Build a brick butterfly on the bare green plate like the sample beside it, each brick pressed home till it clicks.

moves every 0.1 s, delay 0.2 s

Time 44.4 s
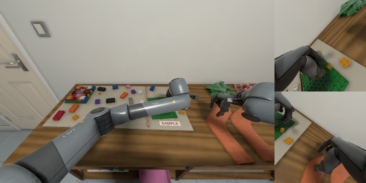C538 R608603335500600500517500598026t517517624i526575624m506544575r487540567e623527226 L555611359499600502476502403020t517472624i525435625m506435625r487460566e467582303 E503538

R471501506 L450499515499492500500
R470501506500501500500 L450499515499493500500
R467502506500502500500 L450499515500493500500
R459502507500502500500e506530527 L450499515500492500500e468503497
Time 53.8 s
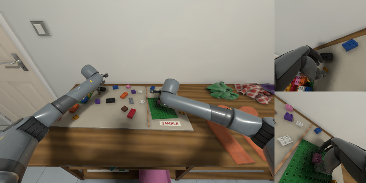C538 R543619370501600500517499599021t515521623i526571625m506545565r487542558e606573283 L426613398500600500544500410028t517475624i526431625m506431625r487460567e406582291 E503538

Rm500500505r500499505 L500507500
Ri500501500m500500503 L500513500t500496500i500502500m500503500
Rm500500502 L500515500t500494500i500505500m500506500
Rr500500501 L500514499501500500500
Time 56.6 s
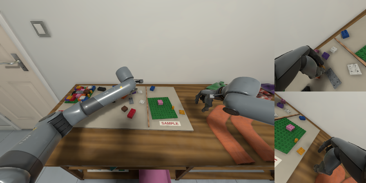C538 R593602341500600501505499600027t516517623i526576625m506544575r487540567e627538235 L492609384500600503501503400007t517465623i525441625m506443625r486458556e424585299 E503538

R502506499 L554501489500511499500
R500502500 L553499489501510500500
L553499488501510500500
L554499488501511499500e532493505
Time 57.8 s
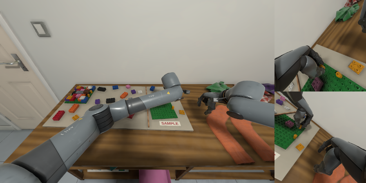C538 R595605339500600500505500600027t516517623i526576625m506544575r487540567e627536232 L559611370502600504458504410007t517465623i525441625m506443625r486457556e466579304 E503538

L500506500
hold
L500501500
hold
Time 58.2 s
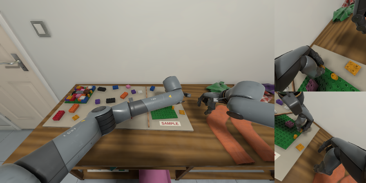C538 R595605339500600500505500600027t516517623i526576625m506544575r487540567e627536232 L560615369503600504456505410007t517466623i525441625m506443625r486457556e469580302 E503538

hold
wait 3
L499501500
L499503499
L500503499
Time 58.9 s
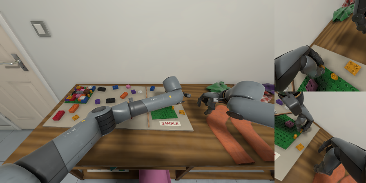C538 R595605339500600500505500600027t516517623i526576625m506544575r487540567e627536232 L560615369503600504456505410007t517466623i525441625m506443625r486457556e468581302 E503538

L500502499
L500502499
L499503501
L499503502
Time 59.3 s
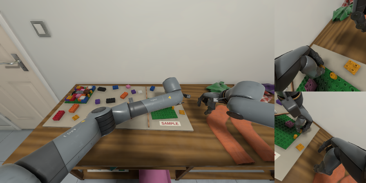C538 R595605339500600500505500600027t516517623i526576625m506544575r487540567e627536232 L560617369503600504456505410007t517466623i525441625m506443625r486457556e468581302 E503538

L500503502
L500502500
hold
hold
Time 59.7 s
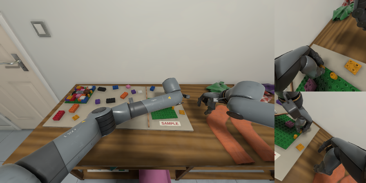C538 R595605339500600500505500600027t516517623i526576625m506544575r487540567e627536232 L560617370503600504456505410007t517466623i525441625m506443625r486457556e469581302 E503538

hold
L500502499
hold
hold
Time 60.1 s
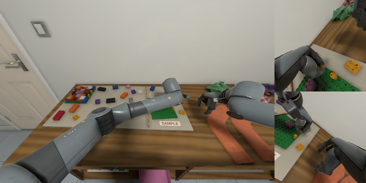C538 R595605339500600500505500600027t516517623i526576625m506544575r487540567e627536232 L560617370503600504456505410007t517466623i525441625m506443625r486457556e468581302 E503538

L500500499
L500498499
L500498499
L500499499
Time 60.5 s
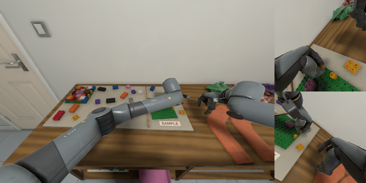C538 R595605339500600500505500600027t516517623i526576625m506544575r487540567e627536232 L560617369503600504456505410007t517466623i525441625m506443625r486457556e468581302 E503538

L500501499
L500502500
L500502500
hold
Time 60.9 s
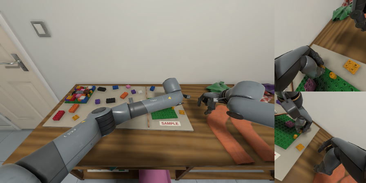C538 R595605339500600500505500600027t516517623i526576625m506544575r487540567e627536232 L560617369503600504457505410007t517466623i525441625m506443625r486457556e468582302 E503538

L499502500
hold
hold
L500500500
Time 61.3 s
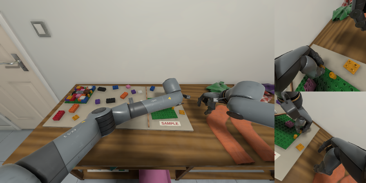C538 R595605339500600500505500600027t516517623i526576625m506544575r487540567e627536232 L560617369503600504456505410007t517466623i525441625m506443625r486457556e468582302 E503538

L500498500
hold
L499499501
L499500501
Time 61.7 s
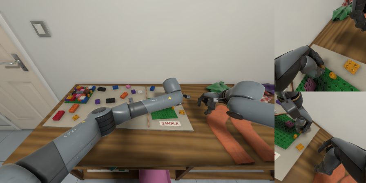C538 R595605339500600500505500600027t516517623i526576625m506544575r487540567e627536232 L560617369503600504457505410007t517466623i525441625m506443625r486457556e468582302 E503538

L500502500
L500502500
L500502500
hold
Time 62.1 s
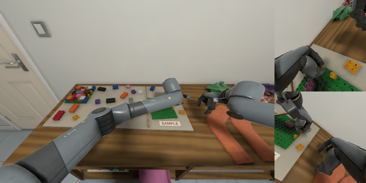C538 R595605339500600500505500600027t516517623i526576625m506544575r487540567e627536232 L560617369503600504456505410007t517466623i525441625m506443625r486457556e468582302 E503538

hold
hold
L499504500
L499507499
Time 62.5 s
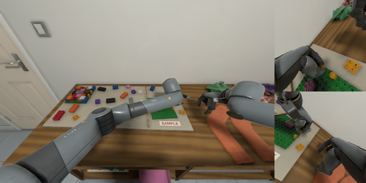C538 R595605339500600500505500600027t516517623i526576625m506544575r487540567e627536232 L560618369503600504456505410007t517466623i525441625m506443625r486457556e468582302 E503538

L499507499e499499502
Le498498502
L500503500t500491498i500507498
L500501500
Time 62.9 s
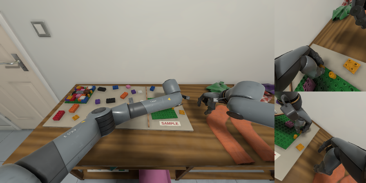C538 R595605339500600500505500600027t516517623i526576625m506544575r487540567e627536232 L560619369503600505456505410007t517465623i525441625m506443625r486457556e468582302 E503538

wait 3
L499500500t500495499i500503499m500503499
Lt500501500i500501500m500501500
L500500500i500499500m500499500
Lt500502500i500498500m500498500
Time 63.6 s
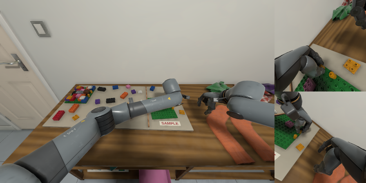C538 R595605339500600500505500600027t516517623i526576625m506544575r487540567e627536232 L560618369503600504456505410008t517466624i525441625m506443625r486457556e468581303 E503538

Lt500502500i500498500m500497500
L500498500t500503500i500497500m500497500
L500493500t500503500i500496500m500494500r500502504
L500488500i500498500r500501505
L500486500m500497500r500501505
L500486500r500501506
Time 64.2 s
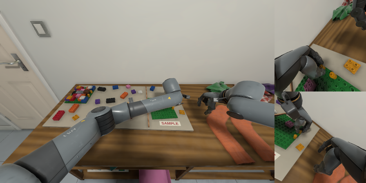C538 R595605339500600500505500600027t516517623i526576625m506544575r487540567e627536232 L560618369503600504457505410014t517469624i525438625m506439625r486457556e468581303 E503538

L500491499r500501505
Lr500501504
Lr500501503
hold
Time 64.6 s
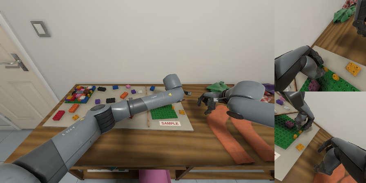C538 R595605339500600500505500600027t516517623i526576625m506544575r487540567e627536232 L560612369503600504456505410019t517471624i525436625m506436625r487459564e468579303 E503538

Lm500500499r500500501
Lt500504501i501494501m500504497
Lt500517502i502480503m500515486
Lt500531501i503470502m500520469
Lt500533498i503466497m500514461
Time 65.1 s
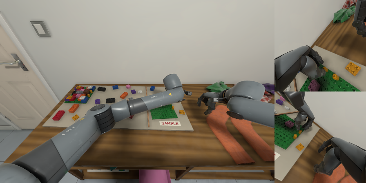C538 R595605339500600500505500600027t516517623i526576625m506544575r487540567e627536232 L560612369503600504457505410021t517473624i525433626m506438623r487460567e468579303 E503538

Lt500528496i502477496m500504467
Lm500500482
Lm500501492
Lm500502496
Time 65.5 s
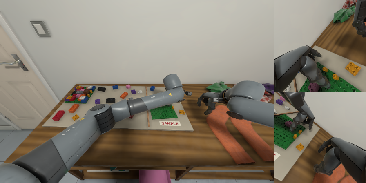C538 R595605339500600500505500600027t516517623i526576625m506544575r487540567e627536232 L560612369503600504456505410066t517508623i529398625m506455581r487460567e468579303 E503538

R499500500 L499499500t500498501i499506501
R495500501 L493497499500501500500t500492502i499512501
R489500503 L485496498500502500500t500489502i498515501
R482500505500499501500 L473497497500504500500t500487501i499512500
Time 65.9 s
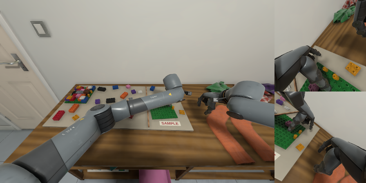C538 R595605339500600500505500600027t516517623i526576625m506544575r487540567e627536232 L560612369503600504456505410068t517512622i529399625m506456575r487460567e468579303 E503538

R477500506 L462497496499505500500i499512500
R471500507 L453498495499506501500i499511500
R467501508500501501500 L448499494499507501500t500495499i499510500
R464501509e500523527 L445500493499508501500t500491500i500505500e446508494
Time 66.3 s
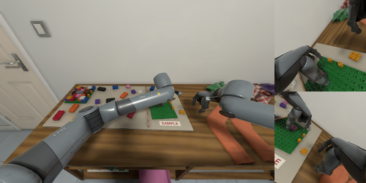C538 R587605342499600500504500600027t516517623i526576625m506544575r487540567e628540236 L547610367503600504451505413045t517498625i527415625m506457575r487460567e456582305 E503538

R460501511500500501500 L444499493499508500500t500489500i500504500e445505490
R454501512 L444499493499508500500t500491500i500502500e448503486
R449502513499500501500 L445499493499508501500t500503500
R446501514499500502500 L444499493499508501500t500499500i499506499m500500499r500500499
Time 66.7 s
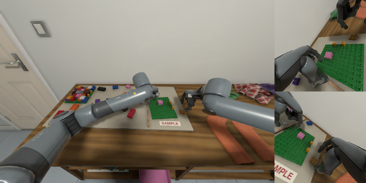C538 R570605346498600500504500600027t516517623i526576625m506544575r487540567e628550248 L523610364503600504441505419033t517489624i526423625m506457575r487460567e433586302 E503538

R447501514500500502500 L444499493499508500500t500501500i500500499m500499500r500501500
R446501514 L444499493499508500500t500496499i500499500r500501500
R446501513500500501500e470516541 L445499493499508501500t500495500r500500501
R447501513500500502500e466512539 L445499494499508501500t500498499i500502500r500499500
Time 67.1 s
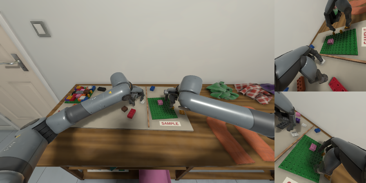C538 R547606352496600499504501600027t516517623i526576625m506544575r487540567e620563267 L499610361503600503432504427031t517488624i526426624m506456575r487460567e412587293 E503538

R448501514e465509535 L445499494499508500500t500494499i499507499m500501498r500499498
R447501514500500502500 L444499493499508500500t500499500i500499500m500501500r500500499
R446501514500500502500 L445499493499508500500r500500501
R447502513 L445499493499507501500m500500501r500500501
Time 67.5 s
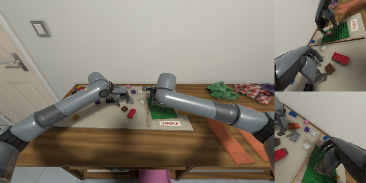C538 R523606358494600499504502600027t516517623i526576625m506544575r487540567e605569285 L475609358502600502424503435025t517483623i526428624m506456574r487459566e396583281 E503538

R447502514501500502500 L445499494499507501500
R447502514e455499520 L445499494499508501500
R447501514500500502500e453496517 L445499493500508500500
R447501514500500502500e452496513 L445499493500508500500
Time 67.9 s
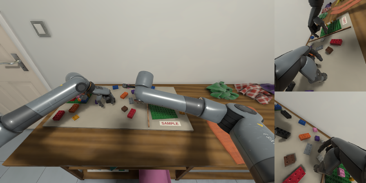C538 R503607363492600498504502600027t516517623i526576625m506544575r487540567e586572297 L454609356502600502418502443027t517484624i526424625m506457575r487460567e385577269 E503538

R447502513500500502500e451496509 L445499493499508501500
R448502514500500502500e448494506 L446499494499508501500
R449502514500500502500 L446499494499508501500
R453504513501500502500 L445499493499507501500
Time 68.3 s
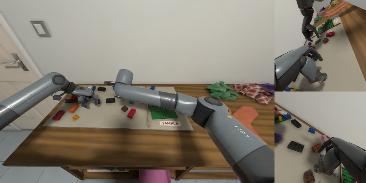C538 R476608370489599497504503600027t516517623i526576625m506544575r487540567e564569303 L427608352501600501411502455028t517484624i526424625m506456575r487460567e380572259 E503538

R459506511501500502500 L445499493500507501500
R472509508 L446499493500508501500
R486511505 L448500494499508501500e501494505
R495509503 L452501495499507501500e502495508
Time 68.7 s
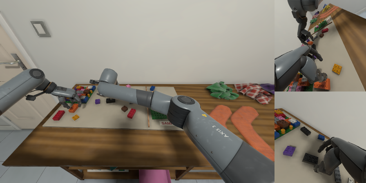C538 R457610375488599497504503600027t516517623i526576625m506544575r487540567e541567302 L403608349501600501406501465028t517484624i526424625m506456575r487460567e378570256 E503538

R499505502 L458504495500506501500
R501502501500500501500 L470508496500504501500
R501501500 L483510498500503501500
L493508499
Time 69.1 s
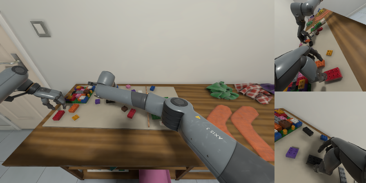C538 R454613376487599498504503600027t516517623i526576625m506544575r487540567e535568300 L383609346501600501403501475028t517484624i526424625m506456575r487460567e379568258 E503538

L499505500
L500503500
hold
R500500500
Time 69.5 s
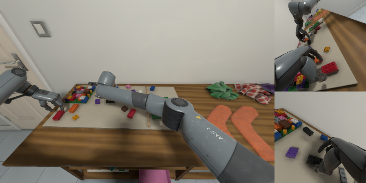C538 R454614376487599497504503600027t516517623i526576625m506544575r487540567e536568300 L380612346500600501403500477028t517484624i526424625m506456575r487460567e379570260 E503538

hold
hold
R500504500
R500508500501500500500
R500511500
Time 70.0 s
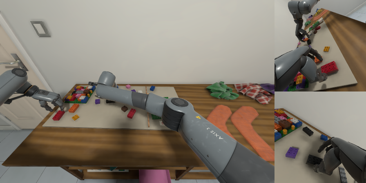C538 R454614376487599497504503600027t516517623i526576625m506544575r487540567e536568300 L380612346500600501403500477028t517484624i526424625m506456575r487460567e380570260 E503538

R500513500t501502500i500498500
R500512499t501505500i500496500
R500508499i500496500
R500504500i499496500
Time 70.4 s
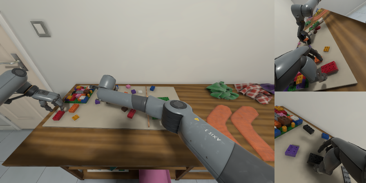C538 R454619376487599498504502600026t516517623i526575625m506544575r487540567e535570300 L380612346500600501403500477028t517484624i526424625m506456575r487460567e380570260 E503538

R500502500t500503500i500496500
Ri500496500
Rt500503500i500496500
Rt500503500i500496500
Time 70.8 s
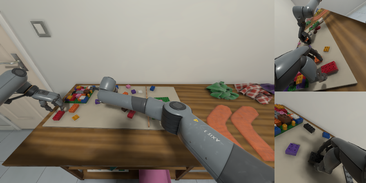C538 R454621376487599498504502600019t517522623i526570625m506544575r487540567e535572300 L380612346500600501403500477028t517484624i526424625m506456575r487460567e380570260 E503538

Ri500501500
Rt500501500i500497499
Rt500505499i499493498m500500497r500500497
R501496500t500506499
R501490500t501507499m500500497r500500497
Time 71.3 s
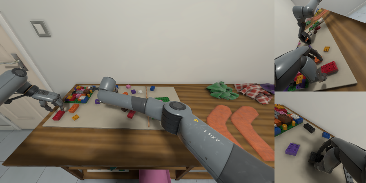C538 R454621376487599498504502600016t517523623i525568625m506544575r487540567e535572300 L380612346500600501403500477028t517484624i526424625m506456575r487460567e380570260 E503538

R507483498i499494499m500500497r500500497e511490506
R517478496m500500497r500500497e523491509
R530479494500501500500i499493499m500500497r500500497
R541486492499502500500t501507499i499492498m500500497r500500497
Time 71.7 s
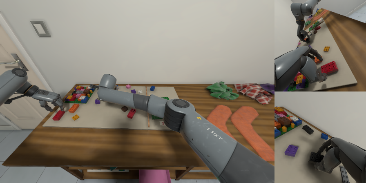C538 R457616376487599498504502600015t516524623i525567625m506544570r487540562e538570301 L380613346500600501403500477028t517484624i526424625m506456575r487460567e380570260 E503538

R548492491499502500500
R551497490m500500497r500501497e553505499
R552499489499502500500
R553500489m500500497
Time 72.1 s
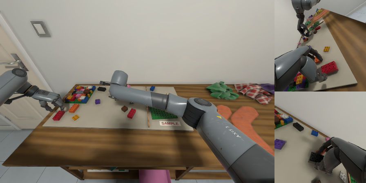C538 R474610372486599499507502600015t516524623i525567625m506544567r487540559e556571303 L380613346500600501403500477028t517484624i526424625m506456575r487460567e380570260 E503538

R553500489499502500500m500501498r500501499
R553500489e548501484
R553499489500502499500
R553499490500502499500
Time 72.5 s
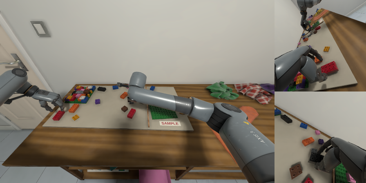C538 R497610367486599499509503600015t516524623i525566625m506545564r487542557e578573299 L380613346500600501403500477028t517484624i526424625m506456575r487460567e380570260 E503538

R552500490499502500500
R551501490499502500500
R548503490e535494473
R543506491499501500500e530493474
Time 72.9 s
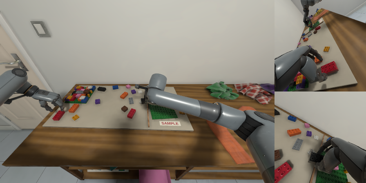C538 R519610363486599499512502599016t516524623i525566625m506545564r487542557e597573290 L380613346500600501403500477028t517484624i526424625m506456575r487460567e380570260 E503538

R530510494499501500500
R515515497t502508498r500501499
R504513500
R501508500
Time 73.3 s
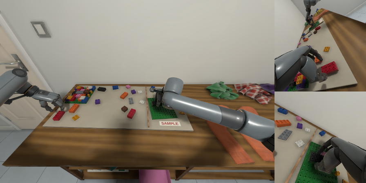C538 R535613360486599499514503599016t516524623i525566625m506545564r487542557e610572279 L379613346500600501403500477028t517484624i526424625m506456575r487460567e379570260 E503538

R500503500
hold
R500501500
hold
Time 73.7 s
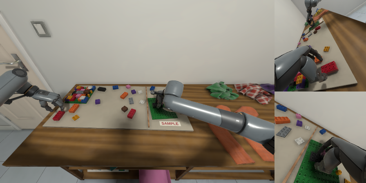C538 R536616360486599499514503599015t516524623i525567625m506545564r486543556e611573278 L380613346500600501403500477028t517484624i526424625m506456575r487460567e380570260 E503538

hold
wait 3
R499502502500502500500
R498504504500503500500
R499504504
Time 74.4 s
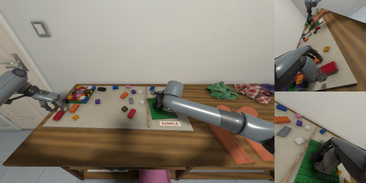C538 R536617360486599499514503599015t516524623i525567625m506545564r486543556e611573278 L380613346500600501403500477028t517484624i526424625m506456575r487460567e380570260 E503538

R500503502
R501502500
R501502500
R500502500
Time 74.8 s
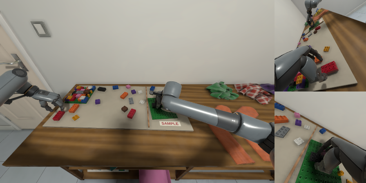C538 R535618361486599499516503599015t516524623i525567625m506545564r486543556e609575279 L380613346500600501403500477028t517484624i526424625m506456575r487460567e380570260 E503538

hold
hold
R500501500
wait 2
R500502500t503515497i499486496m500500501r500499502
R500503500t504525492i498477491
R500505499t505531490i498472488
R500507499r500501500
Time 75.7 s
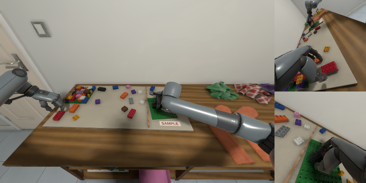C538 R536619361486599499516503599015t517524623i525566625m506545564r486543556e609575279 L380613346500600501403500477028t517484624i526424625m506456575r487460567e380570260 E503538

R500509499i498472488m500500499r500501499
R499512499
R499514499
R500515499499500499500
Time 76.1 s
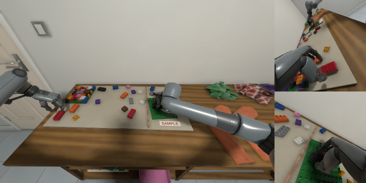C538 R535619361486599500516502599014t516525623i525566624m506545564r486543557e609576279 L380613346500600501403500477028t517484624i526424625m506456575r487460567e380570260 E503538

R500516499t504529490
R500515499t503522493i498478492
R500510499t501508498i499492498
R500506500t500499500i500501500
